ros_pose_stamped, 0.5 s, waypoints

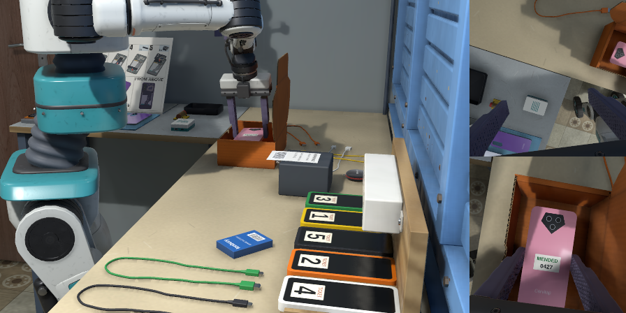R 476 129 66, 15 19 -97, 89 -44 5, 72. L 466 427 308, 0 0 -100, 0 -100 0, 128. Base. Camera 69 -1336 441, 23 93 -28, 97 -24 0
right_pose: {position: {x: 0.4761, y: 0.1286, z: 0.0657}, orientation: {x: -0.842, y: -0.525, z: -0.117, w: 0.042}}
right_gripper: {position: 0.0724}
left_pose: {position: {x: 0.4660, y: 0.4270, z: 0.3083}, orientation: {x: 1.000, y: 0.000, z: 0.000, w: 0.000}}
left_gripper: {position: 0.1280}
base: {forward: 0.0000, left: 0.0000, turn_left: 0.000}

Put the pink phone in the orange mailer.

right_pose: {position: {x: 0.4785, y: 0.1280, z: 0.0216}, orientation: {x: -0.841, y: -0.526, z: -0.119, w: 0.042}}
right_gripper: {position: 0.0624}
left_pose: {position: {x: 0.4659, y: 0.4270, z: 0.3084}, orientation: {x: 1.000, y: 0.000, z: 0.000, w: 0.000}}
